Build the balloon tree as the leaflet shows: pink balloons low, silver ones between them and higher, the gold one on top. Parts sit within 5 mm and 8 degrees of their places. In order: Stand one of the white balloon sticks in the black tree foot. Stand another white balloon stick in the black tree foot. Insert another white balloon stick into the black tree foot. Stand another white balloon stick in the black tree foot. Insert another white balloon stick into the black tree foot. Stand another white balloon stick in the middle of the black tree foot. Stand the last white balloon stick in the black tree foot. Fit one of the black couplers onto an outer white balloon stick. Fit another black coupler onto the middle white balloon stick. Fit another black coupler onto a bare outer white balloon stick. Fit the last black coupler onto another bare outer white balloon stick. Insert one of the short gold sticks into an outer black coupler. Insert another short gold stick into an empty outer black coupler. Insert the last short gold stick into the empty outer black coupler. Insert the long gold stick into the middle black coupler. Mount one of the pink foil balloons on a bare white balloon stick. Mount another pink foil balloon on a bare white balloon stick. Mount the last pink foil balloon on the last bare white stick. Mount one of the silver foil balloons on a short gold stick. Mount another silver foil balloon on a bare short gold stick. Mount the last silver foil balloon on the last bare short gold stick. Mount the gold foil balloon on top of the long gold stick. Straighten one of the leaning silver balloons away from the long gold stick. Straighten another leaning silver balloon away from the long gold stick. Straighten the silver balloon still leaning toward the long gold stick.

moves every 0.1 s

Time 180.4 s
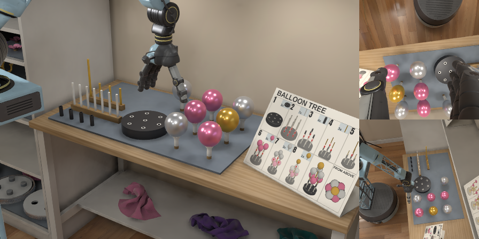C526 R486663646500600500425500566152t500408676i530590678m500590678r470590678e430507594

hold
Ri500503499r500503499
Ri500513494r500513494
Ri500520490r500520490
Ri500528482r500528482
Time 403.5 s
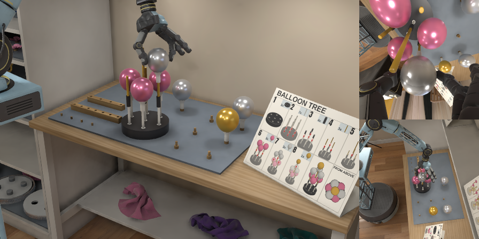C526 R478647690520590462588501548083t500444676i530620661m500551678r470620661e396515654

Rt500499500m500499500
Rm500501500
hold
Rt500499500m500502500
Rt500498500m500502500
Rt500497500m500503500
Rt500497500
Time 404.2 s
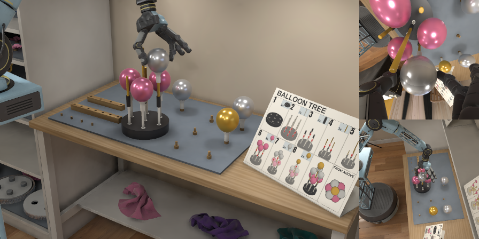C526 R478647690520590462588501548087t500442676i530620661m500553678r470620661e396515654

Rt500498500i500501499m500503500r500501499
Rt500501500i500503498r500503498
Rt500501500i500504497m500502500r500504497
hold
Ri500502499r500501499
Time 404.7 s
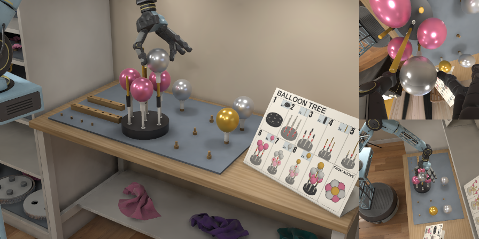C526 R478647690520590462588501548092t500441676i530623658m500556678r470623658e396515654

Rr500501499
hold
hold
hold
hold
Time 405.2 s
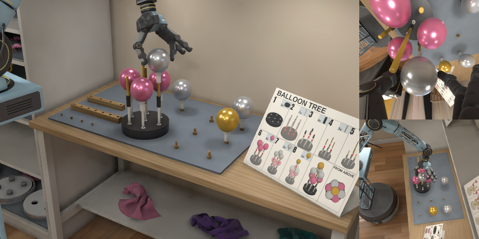C526 R478647690520590462588501548092t500441676i530625657m500556678r470624657e396515654

hold
Rt500499500m500502500
Rt500495500m500506500
Rt500494500m500507500
hold
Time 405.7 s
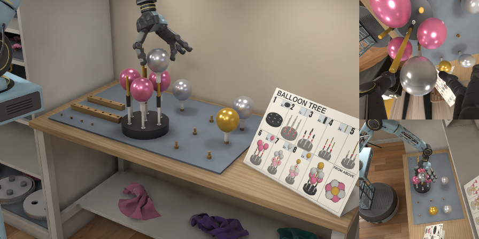C526 R478647690520590462588501548101t500437676i530625657m500562678r470624657e396515654

hold
Rt500498500
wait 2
R500499500
R500493500
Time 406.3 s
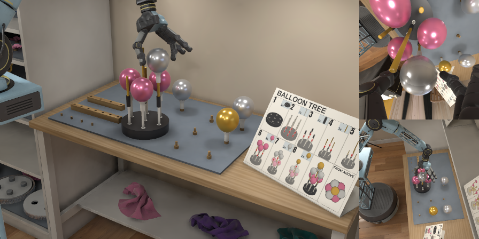C526 R478647691520590462588501548105t500435676i530625657m500563678r470624657e396515654

R500484500
R500474500
R501468500500499500500
R506461500499496500500
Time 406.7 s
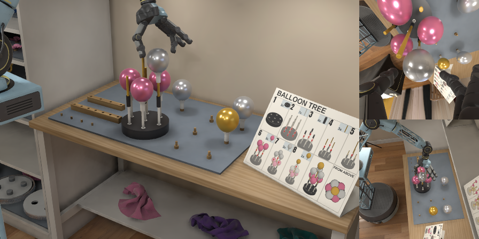C526 R478637691520590462588500548105t500435676i530625657m500563678r470624657e394511650

R513456500499492500500
R527464501500488500500
R540479502500485500500
R549500504500483500500
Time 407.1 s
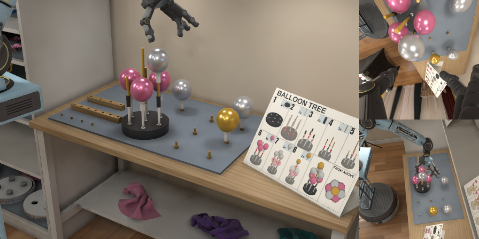C526 R488623691526590466579501562105t500435676i530625657m500563678r470624657e395508645

R552514504500483500500
R550524503500484500500
R549529502500484499500
R547533503501485499500
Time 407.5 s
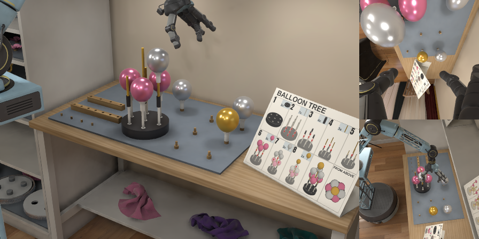C526 R509631694532590472562502578105t500435676i530625657m500563678r470624657e407515647

R545535503501486499500
R544537503501486499500
R543539503501486499500
R542539503501486500500
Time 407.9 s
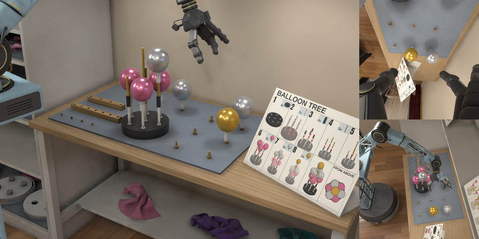C526 R527646695537590479546501589105t500435676i530625657m500563678r470624657e421526650

R541540502501487500500
R541542502501487499500
R539543503502487499500
R538543503502487499500
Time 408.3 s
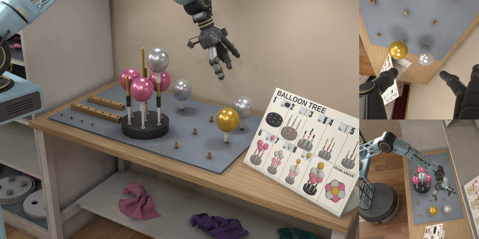C526 R542660697540591486531502595105t500435676i530625657m500563678r470624657e435540650

R537543502501487499500
R534542502501487500500
R529540502501488500500
R523534501501489499500
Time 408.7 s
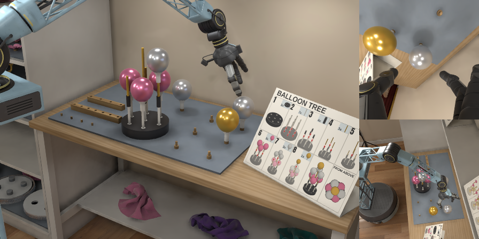C526 R559679698541591494511501599105t500435676i530625657m500563678r470624657e449556647

R515529501501491499500
R508520502501494499500
R503514500
R500507500
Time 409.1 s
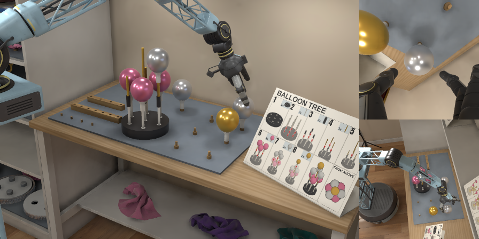C526 R563688699542591499502501600105t500435676i530625657m500563678r470624657e453563645

R499503500
hold
hold
hold
R499506500t500504500m500497500
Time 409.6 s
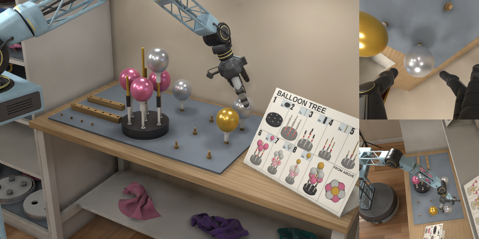C526 R563689699542591499502500600105t500435676i530625657m500563678r470624657e453563646

R499512500t500508500m500494500
R500517500500500501500t500511500m500490500
R500518500t500501500m500498500
R499518499t500502500i500498502m500494500r500496503
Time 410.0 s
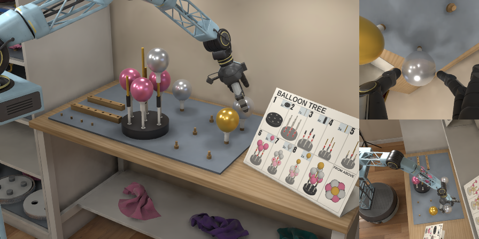C526 R563696699541591499502500600091t500441676i530624657m500556678r470624657e455567646

R499515500t500497500i500500499m500498500r500500499
R500509500t500502500m500496500r500501499
R500506500t500503500i500501499
R500503500t500505500
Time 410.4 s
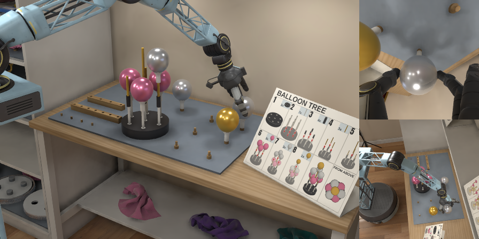C526 R563700699542591499502500600088t500442676i530621660m500553678r470625657e455570647

hold
R500500500t500501500i500503497m500496500
Rt500503500i500499500m500491500r500496504
Rt500506500i500495504m500487499r500493506
